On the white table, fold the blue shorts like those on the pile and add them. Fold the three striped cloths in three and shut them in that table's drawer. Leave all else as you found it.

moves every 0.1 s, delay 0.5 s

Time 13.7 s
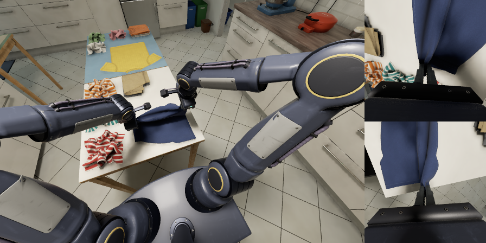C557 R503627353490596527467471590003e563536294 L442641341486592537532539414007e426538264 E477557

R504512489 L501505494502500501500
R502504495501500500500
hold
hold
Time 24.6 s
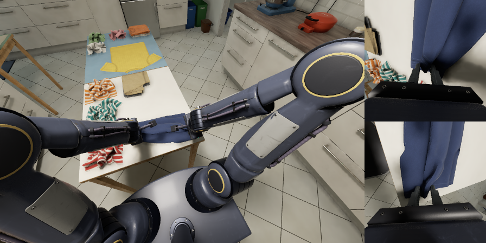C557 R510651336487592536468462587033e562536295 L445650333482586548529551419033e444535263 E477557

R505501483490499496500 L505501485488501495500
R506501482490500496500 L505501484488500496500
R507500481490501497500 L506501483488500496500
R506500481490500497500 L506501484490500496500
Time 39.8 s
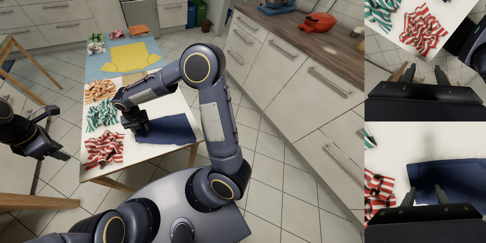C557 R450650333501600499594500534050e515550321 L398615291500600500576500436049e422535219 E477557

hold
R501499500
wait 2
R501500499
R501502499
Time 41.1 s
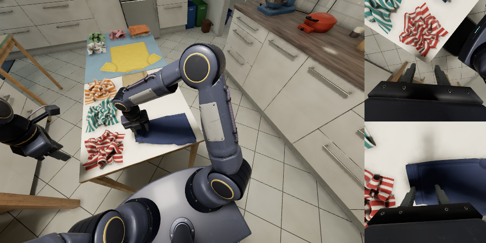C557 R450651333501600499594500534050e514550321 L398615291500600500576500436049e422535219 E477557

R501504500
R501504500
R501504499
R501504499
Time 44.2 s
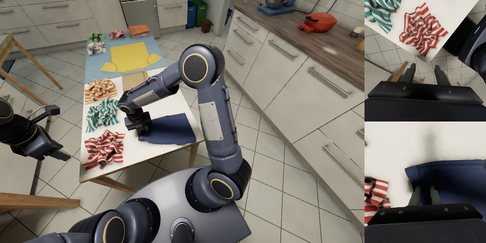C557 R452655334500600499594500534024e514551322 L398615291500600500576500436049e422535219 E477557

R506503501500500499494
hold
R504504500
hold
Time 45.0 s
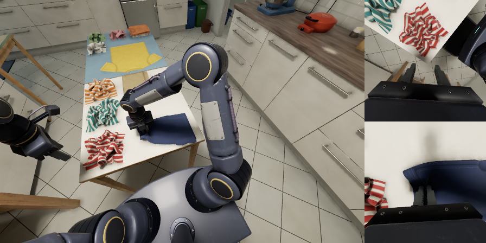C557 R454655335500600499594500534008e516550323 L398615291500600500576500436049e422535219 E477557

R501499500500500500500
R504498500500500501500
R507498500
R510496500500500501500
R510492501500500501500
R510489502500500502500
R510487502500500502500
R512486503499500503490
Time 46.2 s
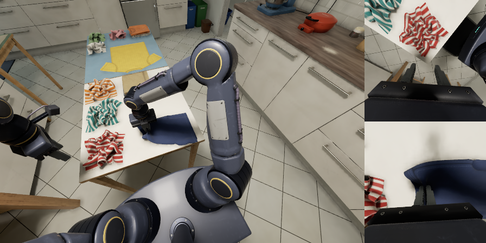C557 R458651336497600499594503534006e522547321 L398614291500600500576500436049e422535219 E477557

R513487503499500504500
R508492502
hold
hold
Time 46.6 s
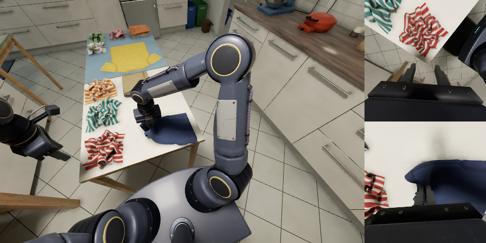C557 R463645338492600497594508534005e530544320 L398614291500600500576500436049e422535219 E477557

hold
hold
hold
R505495501499500502500
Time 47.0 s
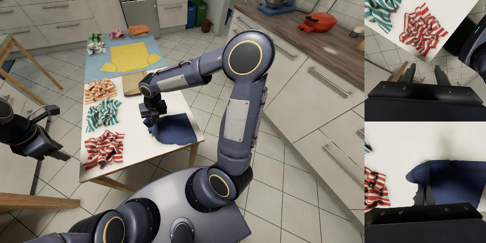C557 R467640339487599496593513534005e538543318 L398614291500600500576500436049e421535219 E477557

R509491503498500504500
R513488504498500505500
R515487504498500506500
R516486505498500505500
R517487506498500505500
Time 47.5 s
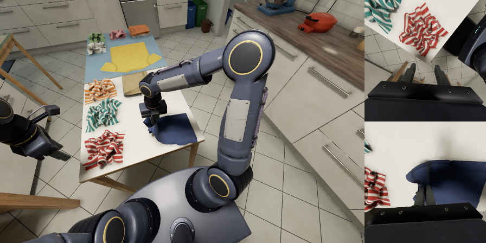C557 R467641339488599496593513534005e538543317 L398614291500600500576500436049e422535219 E477557

R518489506498500505500
R518493506498500505500
R518499506498500506500
R519505506497500507500
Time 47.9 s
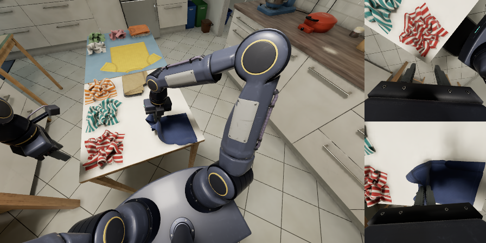C557 R472636341481598493592520534005e545541315 L398614291500600500576500436049e422535219 E477557

R520510506497500508500
R520513506497500508500
R518513505498500508500
R514510505498500507500
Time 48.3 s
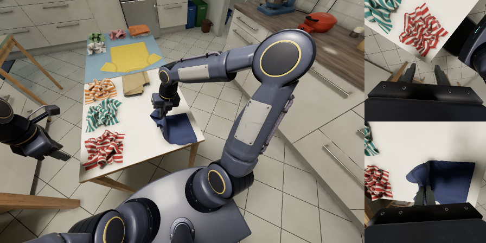C557 R479632344475596491590527533005e552540312 L398614291500600500576500436049e421535219 E477557

R509506502
hold
R500499499500500501500
hold
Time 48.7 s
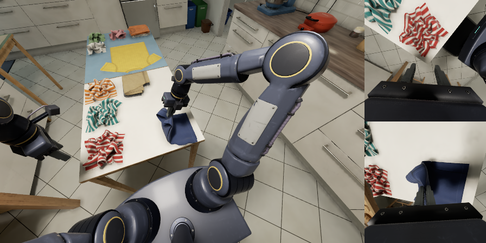C557 R487636346465593487587538532005e558541311 L398614291500600500576500436049e421535219 E477557

hold
hold
hold
R500500499
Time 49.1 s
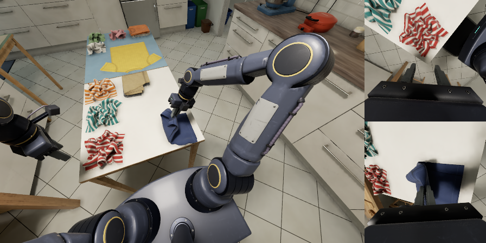C557 R490639348459590485585544531005e561542312 L398614291500600500576500436049e421535219 E477557

R499500498
hold
hold
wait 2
R504503501499500502500
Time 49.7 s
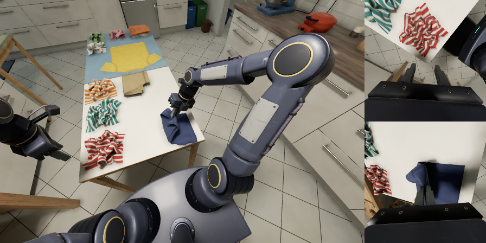C557 R490639348458590485584544531005e561542312 L398614291500600500576500436049e421535219 E477557

R509506503499500504500
R513509504498500505500
R513510504498500504500
R513510504498500504500
R513509504499500504500
R512509504499500504500
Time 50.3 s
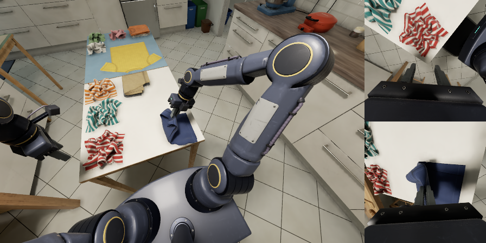C557 R490639348458589484584545531005e561543312 L398614291500600500576500436049e421535219 E477557

R510508503499500503500
R509508503499500503500
R509507502
R508506502500500502500
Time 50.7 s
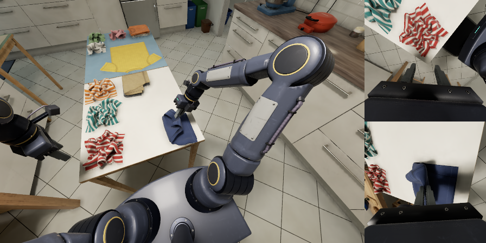C557 R495643350453586482581551530005e564545314 L398614291500600500576500436049e421535219 E477557

R506505501499500502500
R504503501
R502501500500500501500
hold
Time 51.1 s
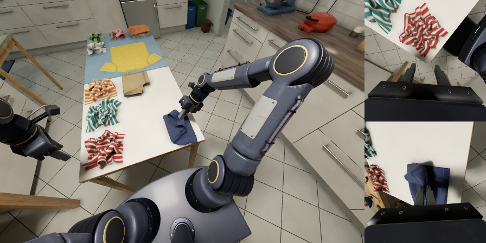C557 R500647351448583481578555529005e567547316 L398614291500600500576500436049e421535219 E477557

hold
hold
R501499500501500496510
R502499500502500493515
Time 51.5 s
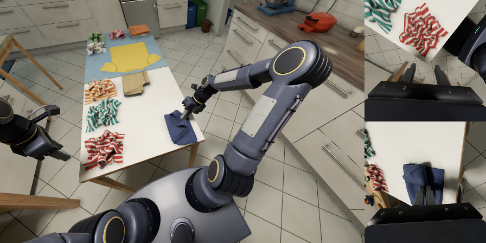C557 R502650352446582480577557528005e569549318 L398614291500600500576500436049e421535219 E477557

R502498500503500492500
R502498500503500491521
R502497500504500491500
R502497501504500491510
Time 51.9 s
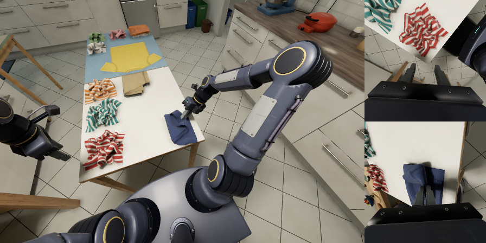C557 R502650352446582480577557528005e569549318 L398614291500600500576500436049e421535219 E477557

R503497500503500492500
R502497500503500491513
R501496500504500489500
R499494499505500486513
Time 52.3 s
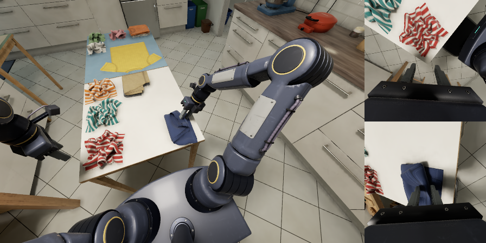C557 R503649353455588483582548530030e566546316 L398614291500600500576500436049e421535219 E477557

R496493499506500485500
R494493498506500485513
R492494498506500485500
R492495498505500484504
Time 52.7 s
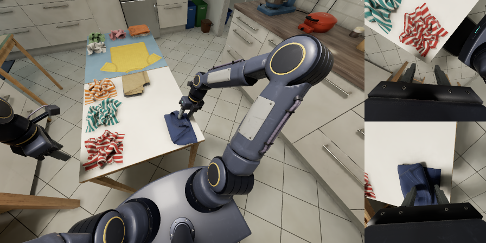C557 R504648353467593487588536532053e562544314 L398614291500600500576500436049e421535219 E477557

R491497498505500486500
R491500497505500488503
R490501497505500488500
R490501497504500489503e478504510
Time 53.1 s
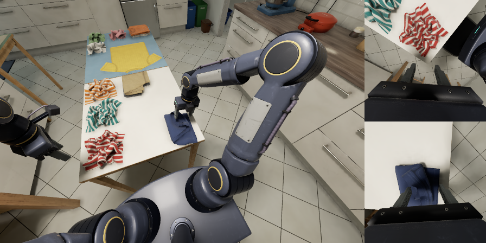C557 R502646353486599495593515534080e556541312 L398614291500600500576500436049e421535219 E477557

R492501497504500489500e479505509
R496502498504500490500
R498505499503500493500
R500507499
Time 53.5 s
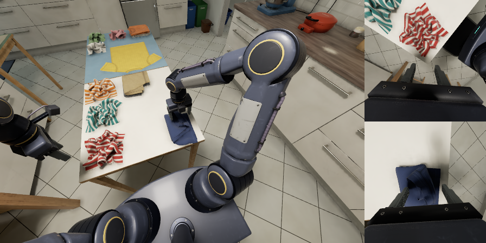C557 R499645352506600502594493535087e547541314 L398614291500600500576500436049e421535219 E477557

R501508499
R501508499
hold
hold
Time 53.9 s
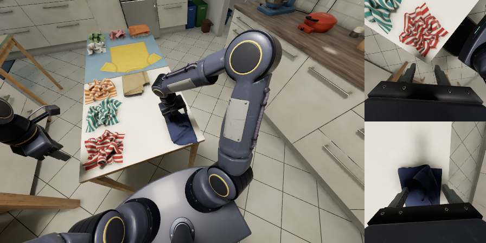C557 R495646352522597508591476534090e538542317 L398615291500600500576500436049e421535219 E477557

hold
hold
R503499500501500498500
R506497501502500495500
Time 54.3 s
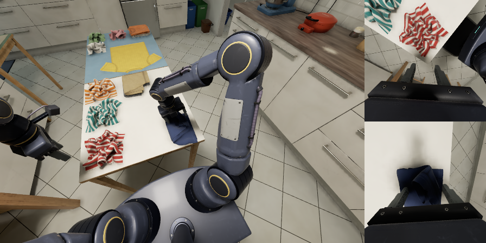C557 R495649352525596509591474533090e535543319 L398614291500600500576500436049e421535219 E477557

R508496502502500493500
R509496503502500493500
R510497503503500493500
R511497503503500494500
R512498503501500496500
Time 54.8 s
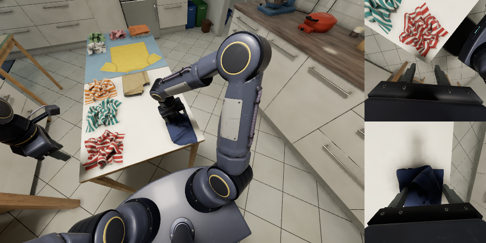C557 R496649352525596509590473533090e535543319 L398614291500600500576500436049e421535219 E477557

R513499503
R514500504
R515500505
R516500506
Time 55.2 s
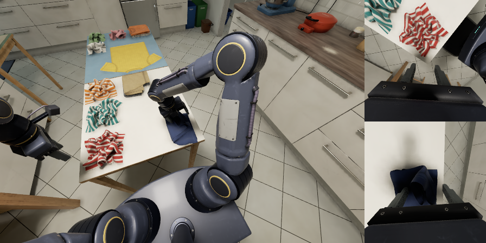C557 R499648353535593513587463532090e533543318 L398614291500600500576500436049e422535219 E477557

R518500506
R518499505
R517499505
R516500505
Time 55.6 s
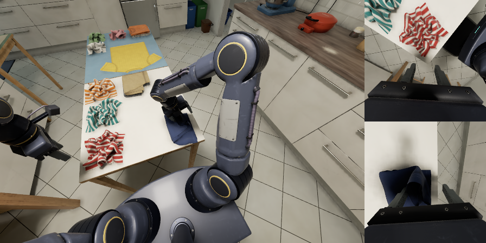C557 R504648355538592513586460532090e534543318 L398614291500600500576500436049e422535219 E477557

R516500505
R513500504
R511499503
R507499501
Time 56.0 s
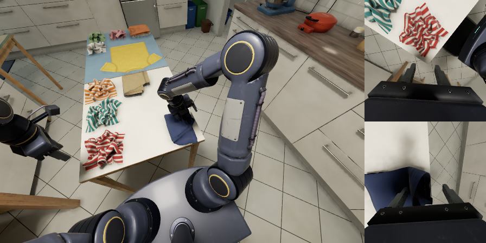C557 R510648357538592513586460532090e538542317 L398614291500600500576500436049e421535219 E477557

hold
hold
hold
hold
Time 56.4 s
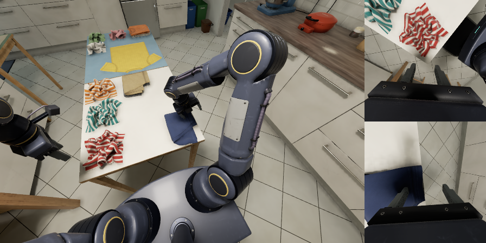C557 R516648359538592513586460532090e541542317 L398614291500600500576500436049e421535219 E477557

R502491500500500501500
R504483500500500503500
R506477500499500505500
R507476499498499505495
R507476499497493504500
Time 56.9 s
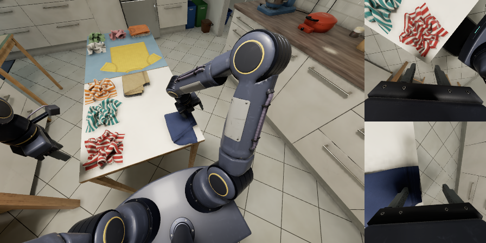C557 R518648360538592513586460532090e542542316 L398614291500600500576500436049e421535219 E477557

R508478498496487504490
R510480497495484505500
R510480495495483505495
R511480494495483505500
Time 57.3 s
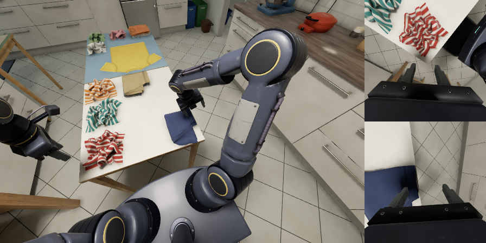C557 R520641360533593513588464532090e546540312 L398614291500600500576500436049e421535219 E477557

R513481493495483505495
R514481492495482505500
R513482492495482505495
R513482491495482505500
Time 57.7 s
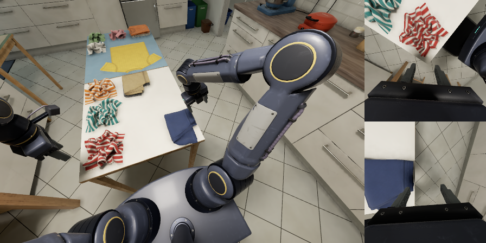C557 R523632359525596512582472550074e554537304 L398614291500600500576500436049e421535219 E477557

R512484492495483505495
R512484492495483505500
R511485492495483505495
R509488492495483505500
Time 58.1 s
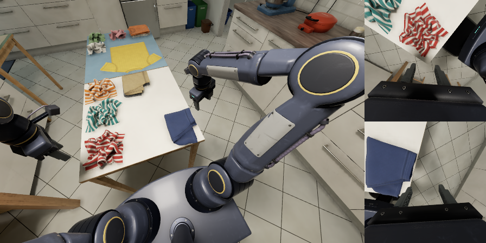C557 R528624357515598510569482570064e561535295 L398614291500600500576500436049e421535219 E477557

R507490494495484505500
R505493497497489503500
R502497498
hold
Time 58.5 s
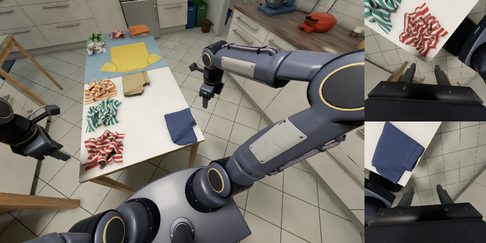C557 R533618354506600506550492586054e565535286 L398614291500600500576500436049e421535219 E477557

R500500499
B500499500
B498493499
B493482498
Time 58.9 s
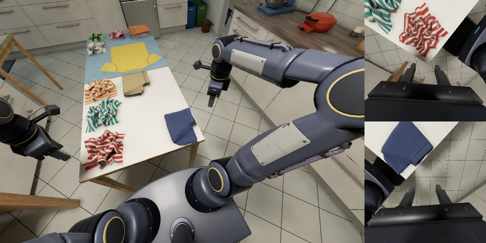C557 R535614352499600501534499594054e567535283 L398614291500600500576500436049e421535219 E477557

B488469496
B484457495
B481448493
B478442493
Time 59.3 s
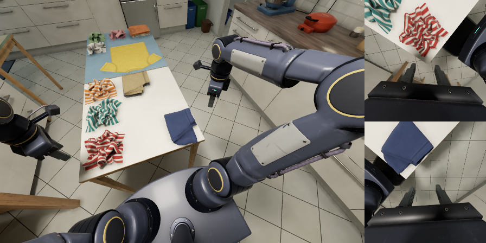C557 R535614352500600501534499594054e567535283 L398614291500600500576500436049e421535219 E477557

B477439492
B478440493
B479443493
B481449494
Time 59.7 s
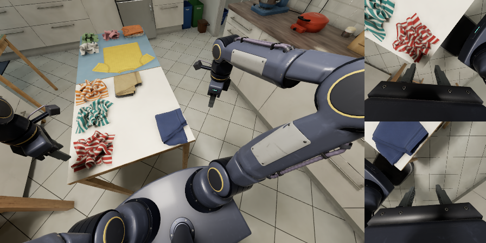C557 R536614352500600501534499594054e564535283 L398614291500600500576500436049e419535219 E477557

B485460495
B490472496
B494485498
B498494501
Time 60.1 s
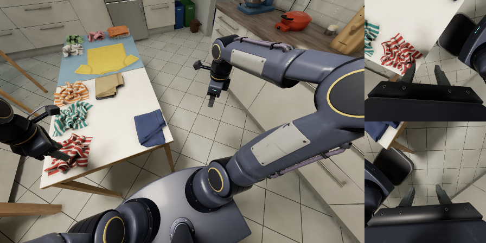C557 R535614352500600501534499594054e563535283 L398614291500600500576500436049e418535219 E477557

B500496507
B501492514
B500486522
B500481528
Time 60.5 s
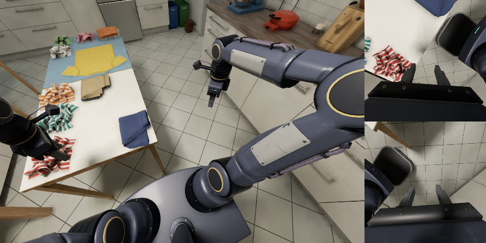C557 R535615352499600501534499594054e565535283 L398614291500600500576500436049e419535219 E477557

B501476535
B501472542
B501469548
B502465555
